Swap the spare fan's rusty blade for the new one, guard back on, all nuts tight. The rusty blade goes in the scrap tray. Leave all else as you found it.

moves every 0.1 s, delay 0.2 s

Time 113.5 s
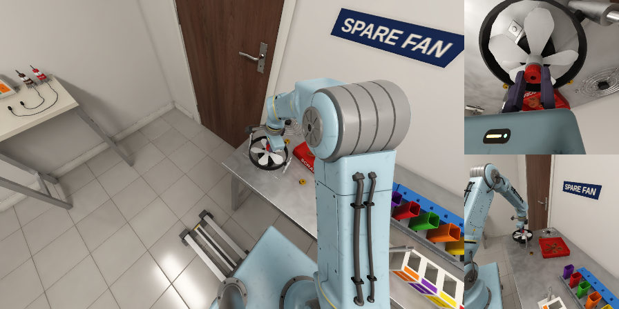C556 R544640357500600500479500598025e544540292

R500499505500496500509
R497499503500475500500
R494500497500453500500
R494500495500443500500
R494500494500440500500
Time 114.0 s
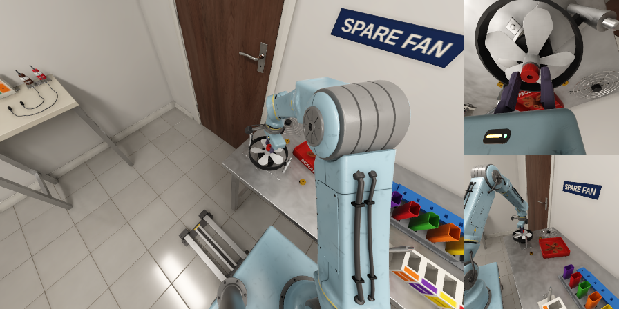C556 R543640358500600500446500584034e547540292

R496500492501440500500
R498500491501440500500
R500500492500442500500
R501500492500442500500
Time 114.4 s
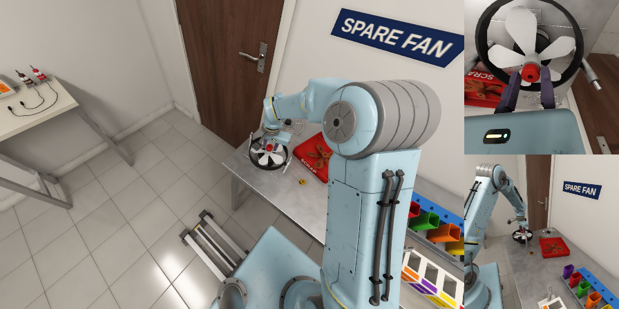C556 R541640355500600500400500509034e555538292

R503500492500441500500
R505500493501441500500
R506501495501442500500
R507500495500443500500
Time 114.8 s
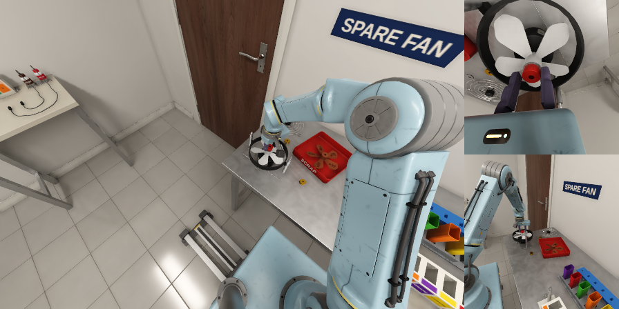C556 R542640351500600500430500429034e564538291

R507500498500445500500
R508500499500445500500
R508500501500447500500
R507500502500447500500
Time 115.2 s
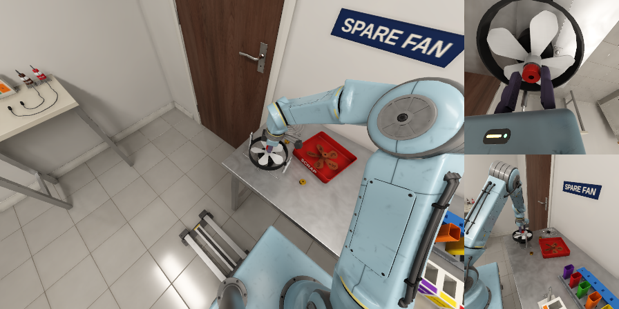C556 R545640350500600500497500400034e573540291

R507500504500447501500
R506500505500448501500
R505501505500448500500e522514506
R502501506500446500500e534524510
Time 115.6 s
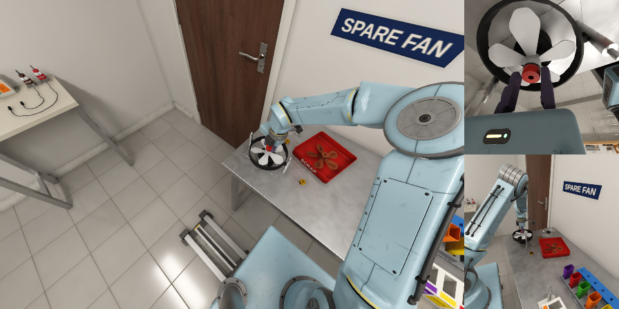C556 R548640351500600500570500429034e582543293

R502501507500447501500e541534513
R502500507500456501500e532529510
R500500504500468500466e514516506
R497500501500483500500
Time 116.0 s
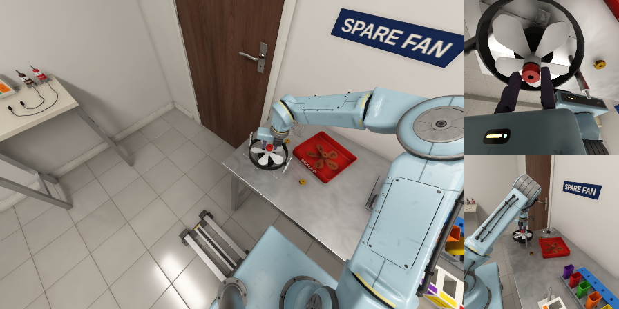C556 R549640354500600500600500499034e596555297

R496500500500500500500e494496500
R499500497500526500500e478479494
R500500495500546499500e461466488
R499500495500554499500e461470488
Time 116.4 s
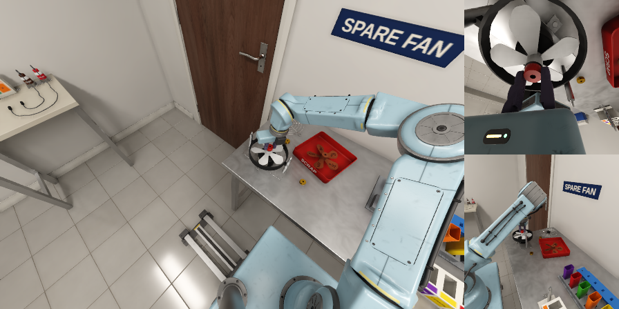C556 R548640355500600500599500514025e593553297

R499500496500554500500e473481491
R498500496500553500500e481488495
R497500497499553499500
R496500498499554499500
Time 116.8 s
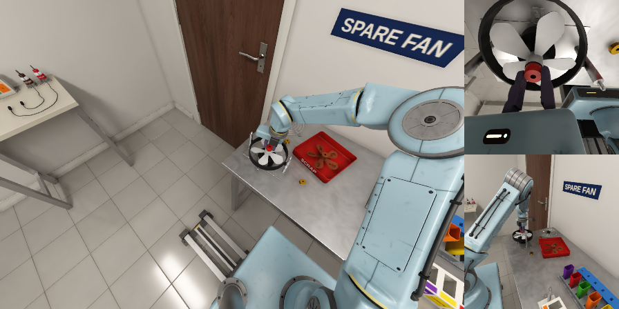C556 R547640352500600500580500440025e581543293

R496500499499554500500
R496500500499554500500
R495500501499555499500
R496500502499555499500
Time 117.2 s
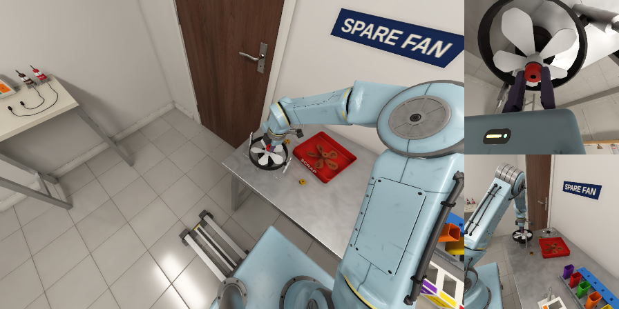C556 R545640351499600500512500401025e573540292

R496500503499556500500
R496500504499557500500
R497500505499558500500
R498500506499558500500
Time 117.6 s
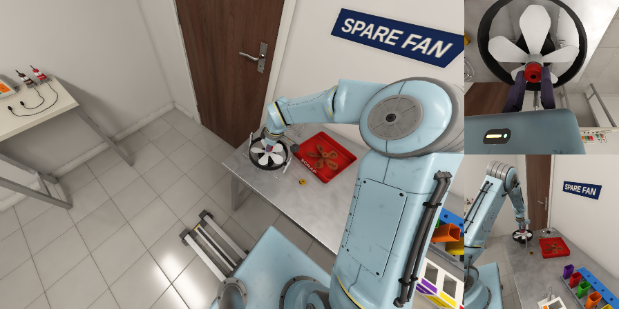C556 R542640352500600501434500425025e564538291

R499500506499558500500
R501500506499559501500
R502500506499559501500
R503500506499558501500
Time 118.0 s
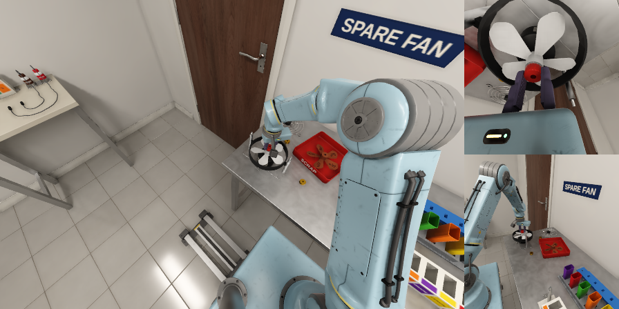C556 R542640354500600501400500503025e555538291

R504500505499558501500
R505500504499558501500
R505500503499559501500
R505500503499554501500
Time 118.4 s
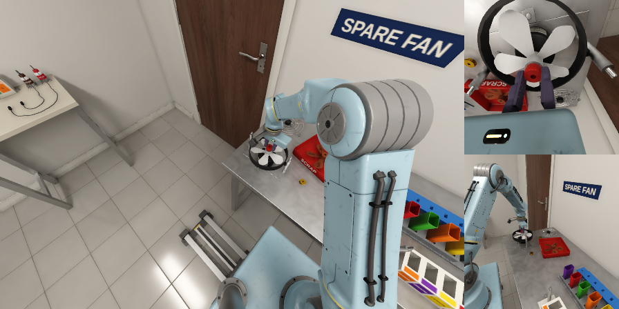C556 R543640357500600500439500579025e547539292

R503500502500532501500
R501500501500510500500
hold
hold
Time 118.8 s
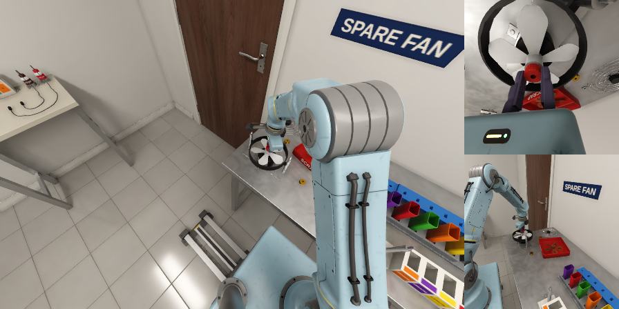C556 R545640357500600500497500600025e542540292

R500500503500499500510
R499500504500495500509
R496500503500474500500
R493500499500452500500
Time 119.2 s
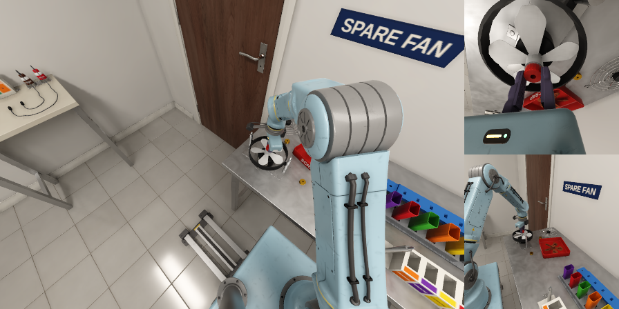C556 R545640358500600500497500600030e543540292

R493500496500442500500
R494500494500440500500
R495500493501441500500
R496500492501441500500
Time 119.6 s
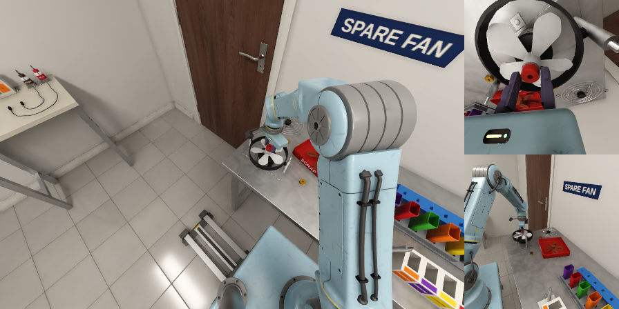C556 R542640357500600500425500566034e550540292

R498500492500441500500
R500500492500440500500
R502500492501442500500
R503500492501442500500
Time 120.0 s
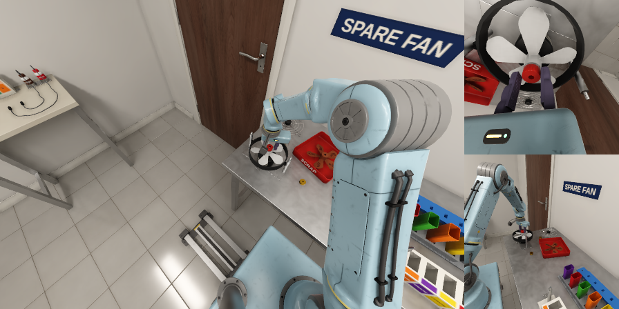C556 R541640354500600500400500494034e558538292

R505500494500443500500
R506500495500444500500
R507500496500444500500
R508500497500446500500
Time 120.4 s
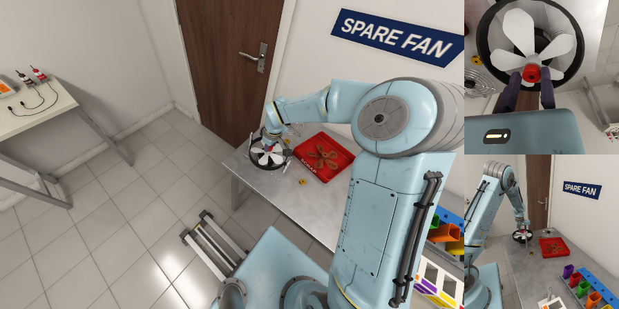C556 R543640351500600500451500413034e567538291

R508501499501446500500
R508500501501446501500
R507500503500448500500
R507500504500447500500
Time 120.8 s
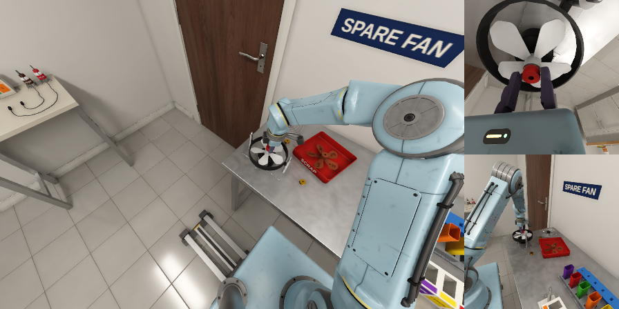C556 R546640350500600500520500402034e576540292

R505500505500449500500
R504501505500448500500e521513506
R503501506500450501500e530521508
R503500506500456501500e527521508
